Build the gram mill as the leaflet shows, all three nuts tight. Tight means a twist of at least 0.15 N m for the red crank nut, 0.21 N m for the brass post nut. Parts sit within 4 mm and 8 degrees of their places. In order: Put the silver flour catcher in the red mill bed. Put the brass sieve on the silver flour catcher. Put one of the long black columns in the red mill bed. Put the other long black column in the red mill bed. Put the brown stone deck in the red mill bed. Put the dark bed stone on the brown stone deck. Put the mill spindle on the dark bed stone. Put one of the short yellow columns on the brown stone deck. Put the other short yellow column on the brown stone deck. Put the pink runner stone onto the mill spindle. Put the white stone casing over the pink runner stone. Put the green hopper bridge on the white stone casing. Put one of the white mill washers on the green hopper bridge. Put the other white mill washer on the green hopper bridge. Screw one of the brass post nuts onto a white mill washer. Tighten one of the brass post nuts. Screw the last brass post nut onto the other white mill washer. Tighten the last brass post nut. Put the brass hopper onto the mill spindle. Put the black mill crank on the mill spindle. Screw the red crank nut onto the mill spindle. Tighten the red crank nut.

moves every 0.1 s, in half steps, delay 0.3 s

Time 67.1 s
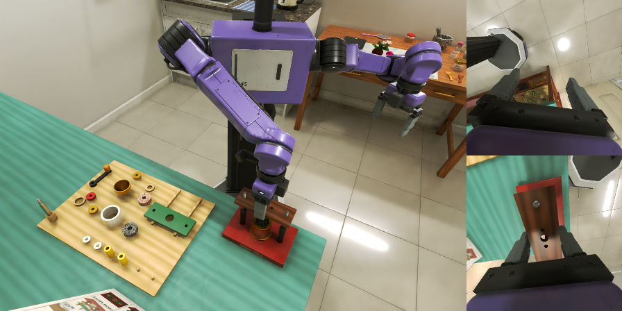C543 R518647358500600500548500588058e464558413 L621622423500600500550500413094e650606492

R502552500
hold
R500514500500500500512
hold
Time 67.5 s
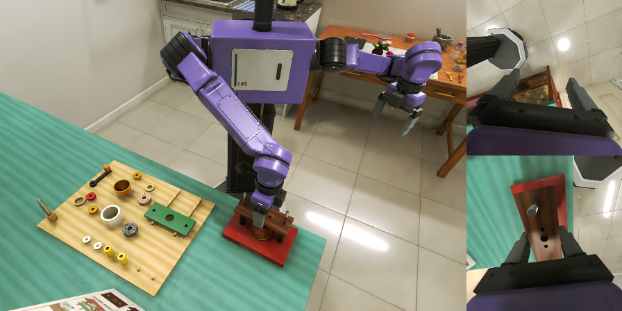C543 R518658358500600500548500588058e465564411 L621623423500600500550500413094e650606492

hold
hold
hold
hold
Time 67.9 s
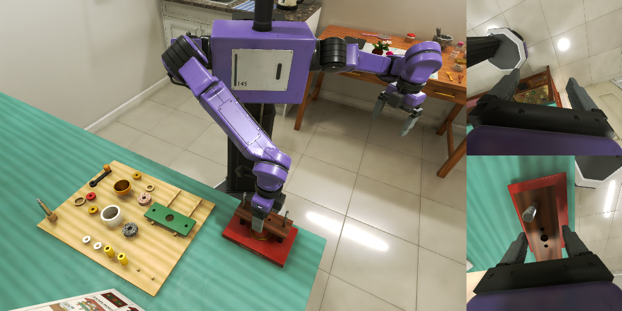C543 R518659358500600500548500588070e465565410 L621623423500600500550500413094e650606492

R486478506500498502500
R468456513502494506500
R431440526504488510500
R397436538508482516496
R369444547510478520500e419436532
R353454551511476524500e415442534
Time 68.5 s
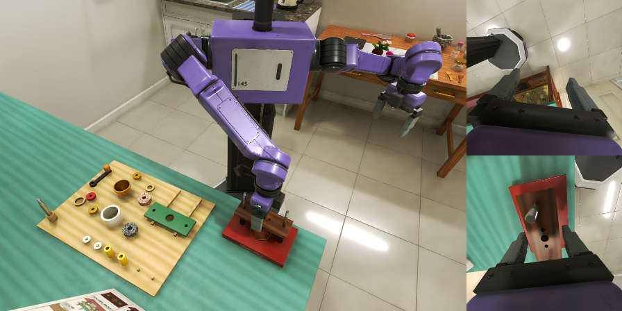C543 R517657359499600500548500588070e464563411 L621623423500600500550500413094e650606492

R345468547511474526500
R339478542511472528500
R335490530511472528500
R332500518511472528500e431486526
